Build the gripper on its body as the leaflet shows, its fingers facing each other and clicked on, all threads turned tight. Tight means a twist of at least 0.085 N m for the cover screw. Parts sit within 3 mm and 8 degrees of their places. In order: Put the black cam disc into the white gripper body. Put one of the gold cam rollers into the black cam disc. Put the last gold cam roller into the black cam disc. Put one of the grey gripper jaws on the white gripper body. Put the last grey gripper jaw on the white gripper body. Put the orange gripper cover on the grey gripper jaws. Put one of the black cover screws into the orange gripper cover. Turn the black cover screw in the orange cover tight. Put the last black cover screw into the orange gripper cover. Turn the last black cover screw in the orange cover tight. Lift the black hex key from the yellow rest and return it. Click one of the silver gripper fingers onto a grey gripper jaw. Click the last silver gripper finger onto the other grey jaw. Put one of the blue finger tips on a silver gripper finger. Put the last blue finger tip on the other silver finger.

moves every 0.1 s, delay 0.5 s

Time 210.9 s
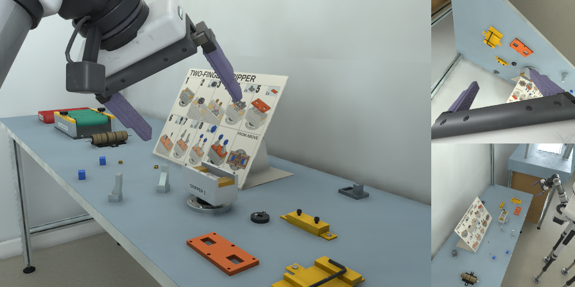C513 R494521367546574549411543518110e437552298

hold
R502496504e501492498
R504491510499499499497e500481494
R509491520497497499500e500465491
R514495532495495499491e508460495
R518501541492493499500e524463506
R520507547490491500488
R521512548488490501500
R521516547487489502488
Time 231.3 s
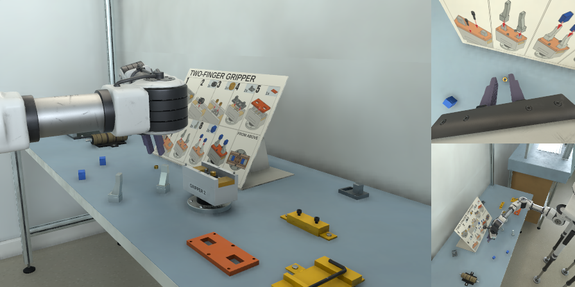C513 R459576524515593533591500460024e477525419

R500518500
R500511500e500502500
hold
hold
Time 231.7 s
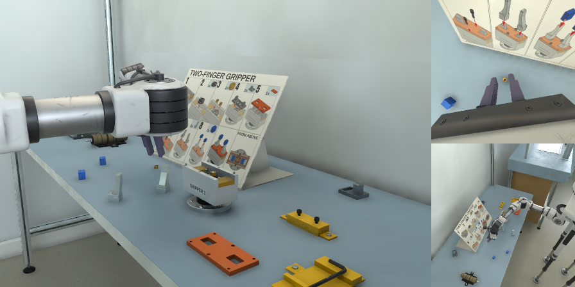C513 R459577524515593533591500459024e477526419

R500500499500500500476
hold
R500500500
hold
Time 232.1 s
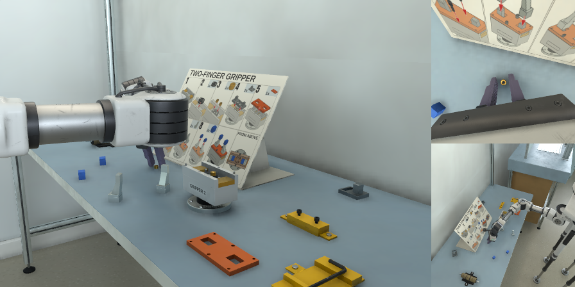C513 R459585524515593533591500459024e477530419

hold
hold
hold
hold
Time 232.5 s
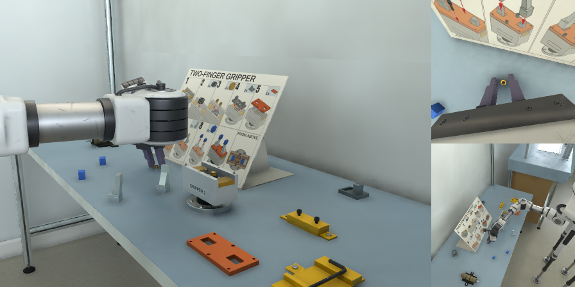C513 R459585524515593534591500460024e478529419

R500491499500499499500
R501482497500497499500
R505471491499494499500
R510465483498490498500
R516464472497486496500e511479474
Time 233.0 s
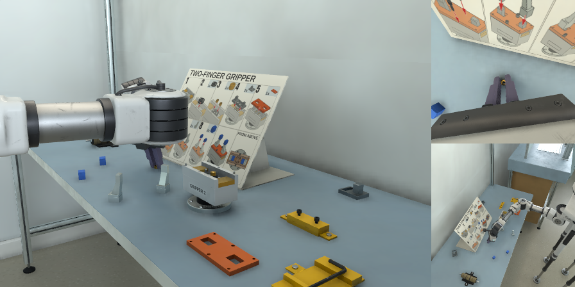C513 R459585524515593534591500459011e477529419

R521468464496484493500e512476467
R525473458495482490500
R526478455493480489500
R527483454493479489500e509486457
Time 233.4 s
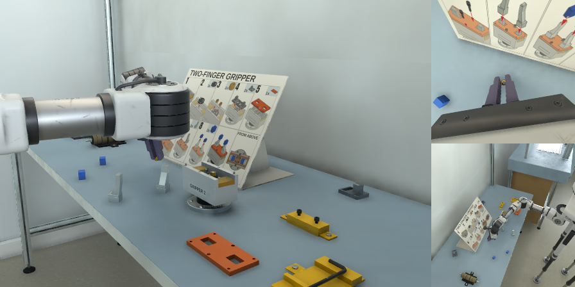C513 R461577522514593534594498465011e478527417

R528486453493479490500e507487455
R528490452493479492500e505491453
R527492452493479496500e503497453
R525496453495478504500e502508452
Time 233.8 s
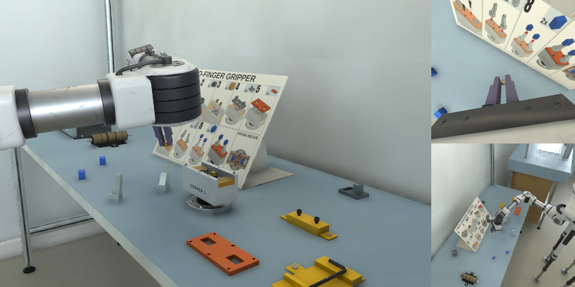C513 R469564507517593532598486489011e484518404

R523498453497477512500
R521502455500479518500
R518505458502482519500
R515509467502486515500
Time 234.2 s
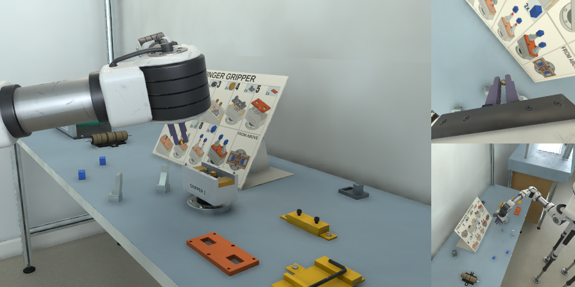C513 R480559490520593530595475516011e487513386

R511511476501490509500e497516483
R506510487501495504500
R503508494500498501500
hold
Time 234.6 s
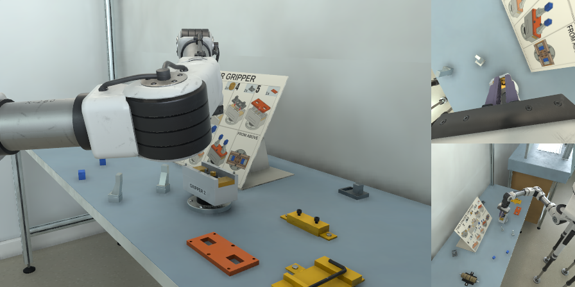C513 R490558469493595529587491548011e488520367

R501502500
R500501500500500500500
hold
R500500500
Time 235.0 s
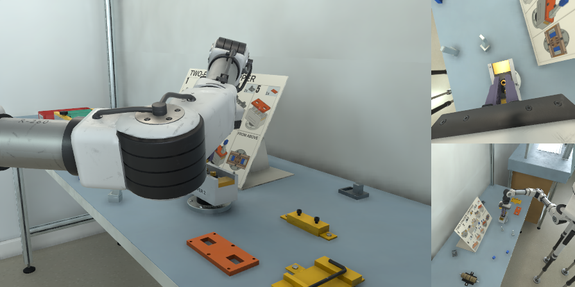C513 R494562460478593530581500558011e487528359

hold
R500500500
R500504501
R499507501501500500500
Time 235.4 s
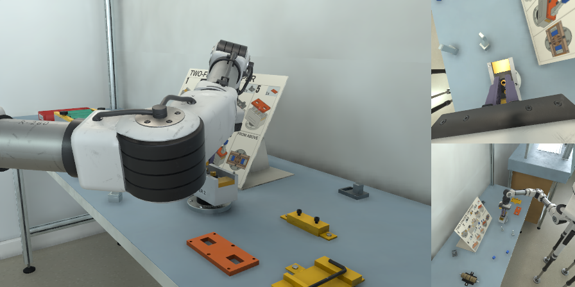C513 R494563460478593529581501559011e487529358

R499509501
R500508500
R500508500
R500507500
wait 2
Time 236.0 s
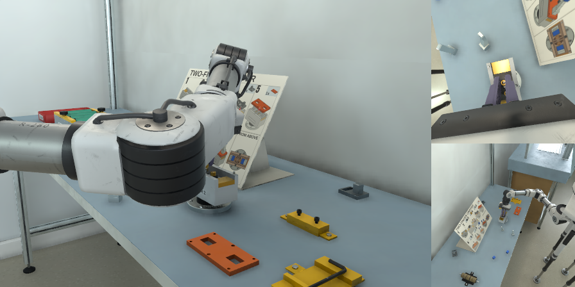C513 R494564460478593530581500559011e487530358

hold
R500501500499500500510
R500501500499500500507
hold
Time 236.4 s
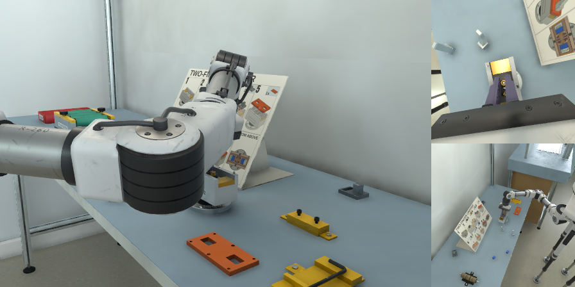C513 R494567460478593530581500559011e487532358

hold
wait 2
R501496500
R502487500
R507477502501496496500
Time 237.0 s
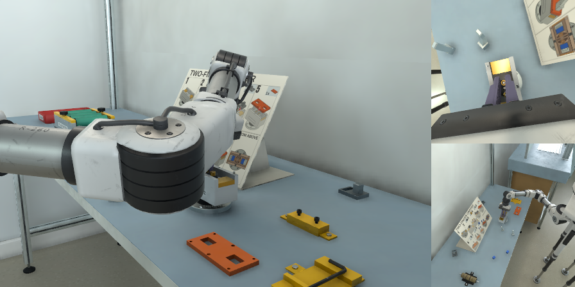C513 R494567460478593530581500559014e487532358

R516468505502489490500
R525466507502482484505e503472515
R531467509501477480500e502469516
R534471509500474477509e501473516
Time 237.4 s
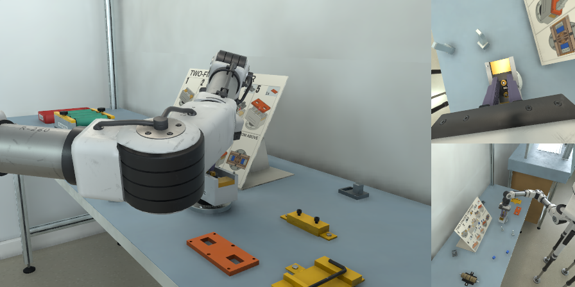C513 R494567460478593530581500559018e487532358

R536475510498472476500e500477517
R539477510497472476503e499477517
R542478511495473476500
R546478513494474477500
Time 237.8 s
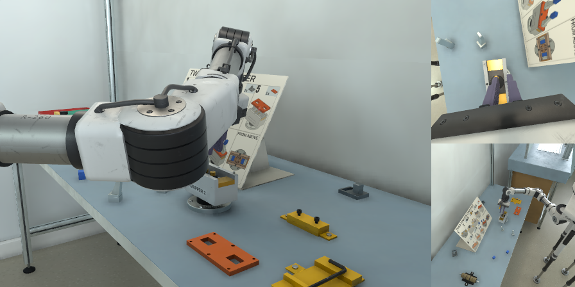C513 R500555462485595529571490569018e487525362

R549479514493476478500
R549482514493479482500e496484525
R545485512494484486500
R541486511496489489500
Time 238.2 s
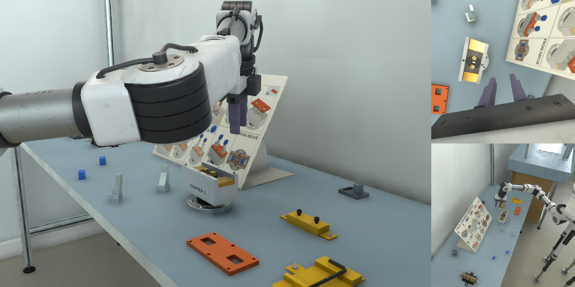C513 R515545466506596526533474590030e487514369

R539488512497492492500
R536490511498495494500
R531492510499497496500
R523495507
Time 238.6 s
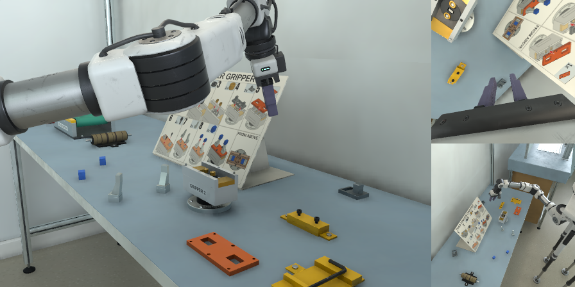C513 R534536472525594523493478597030e486507379

R514497504500499499500
R507499502
hold
hold
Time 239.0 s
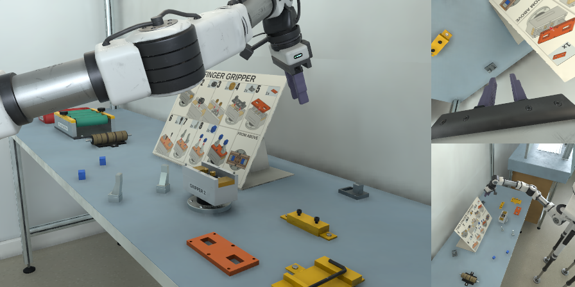C513 R548531476532592522479484596030e484504392

hold
R501500500
R500499502500501500500
R499496505501502499500
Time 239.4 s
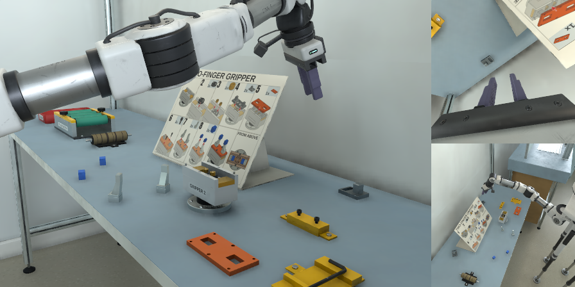C513 R556529479534591523475485596030e482503400

R497493508503503499500e500502503
R496490511504505499500e499506505
R496488514506507499500e500508510
R496485515507509499500e499509512
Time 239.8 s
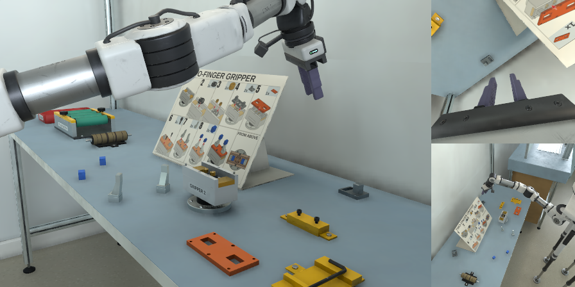C513 R557529479534591523476485596030e482503400

R497484513508511500500e498510513
R498484511509513500500e498512513
R500485509510515501500e497513515
R502487506511517502500e497514515
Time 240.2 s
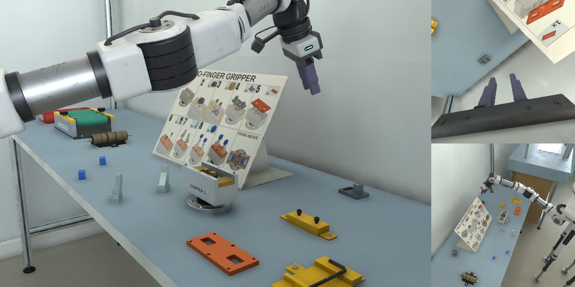C513 R556526482536590524480482596030e482504402

R503490501511519504500e496514514
R506495496511520505500e496516514
R507501492511521507500e496517515
R508507490511523508500e497517512
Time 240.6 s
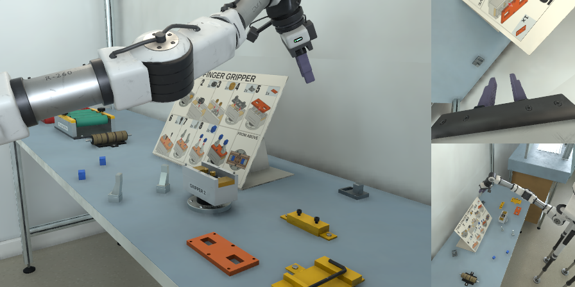C513 R554519488541586529497470595030e481508407

R509513487509523509500e495517512
R509518484508523509500e496518512
R507522484506521510500e494517512
R505524484505520510500e495516510
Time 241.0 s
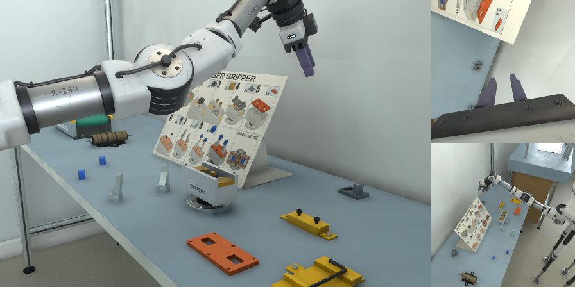C513 R556515488544584531520457588030e479514413

R504524485504518509500
R503524486502516508500e497512507
R502520488501513507500e496508507
R499516493501509506500e496506507
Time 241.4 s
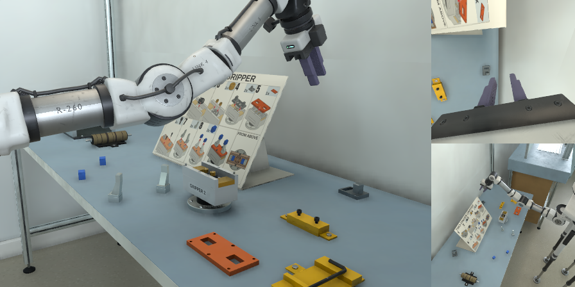C513 R560521482542586528556450567030e478521418

R500511495501506504500e499503503
R500505497500503502500e499500503
R500501499e498501501
hold
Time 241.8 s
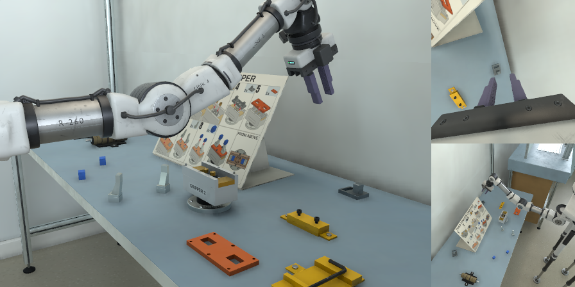C513 R562530476537590523576456548030e476527421

R500500500
hold
hold
R502497499501502500500
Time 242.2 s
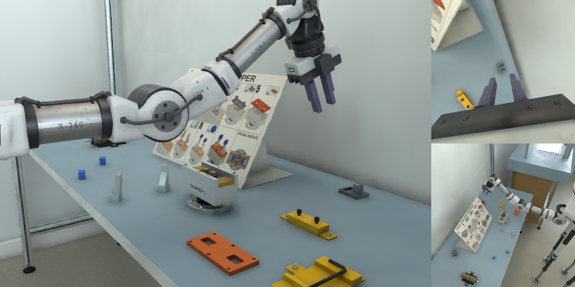C513 R562534474535591521581459542030e475528423

R504493498503505499500
R506488497505508499500e498496502
R508485495506511498500e496493506
R510481494508513498500
R512480491510516499500
R513482489511519500500
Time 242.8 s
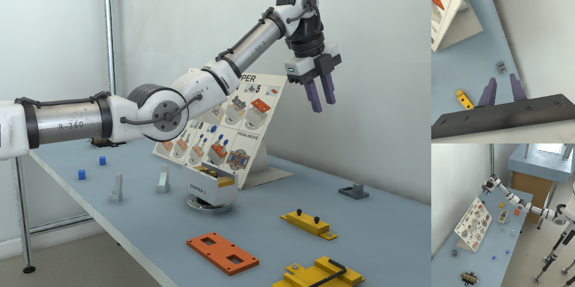C513 R562533474535591521582459540030e475528423

R513482488512521501500
R511485488512522502500
R510491487512522503500e481482527
R509497488512522504500e476480533
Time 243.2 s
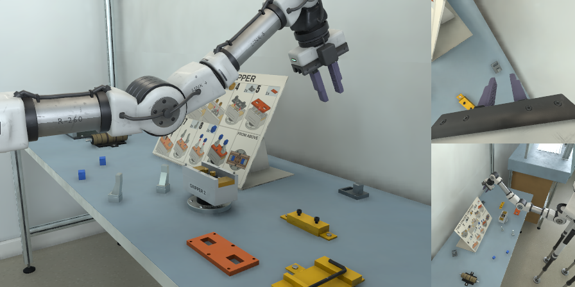C513 R565527472541588524586454522030e474526424

R504505492512523507500e477480529
R502509494511523508500e483482519
R500515495509521508500e488487514
R497519500507519508500e489489513
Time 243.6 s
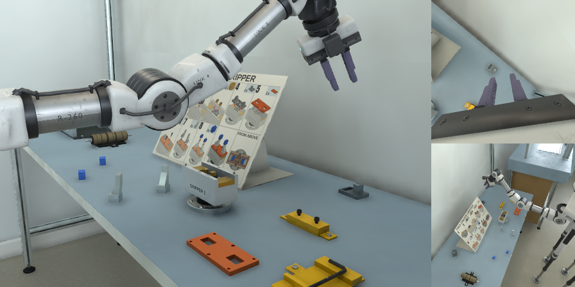C513 R571520467547585525588455488030e475523423

R494520504506517508500e489491512
R492521507505514508500e488490511
R491522509503512508500e490490508
R490521510502510507500e491492508
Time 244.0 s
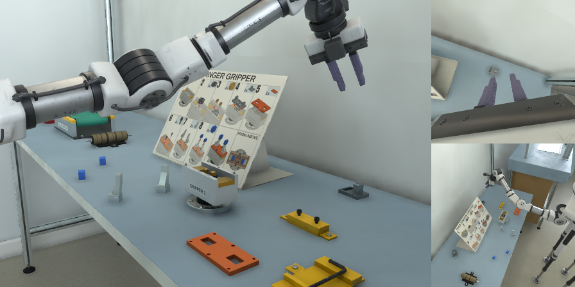C513 R573521463547584526584466458030e468516432

R490518511502508506500e491494507
R491514509501506505500e493495505
R492511508500504504500e496497503
R495507505500503503500e497498501
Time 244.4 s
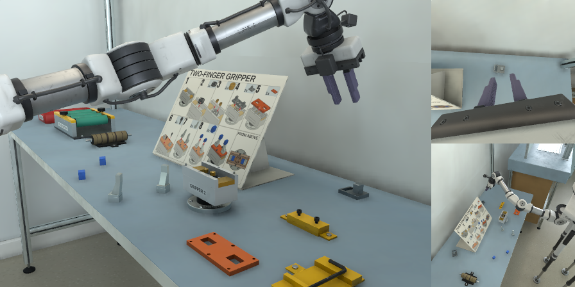C513 R571531464542588523573482434030e463512437

R497504503
hold
hold
hold
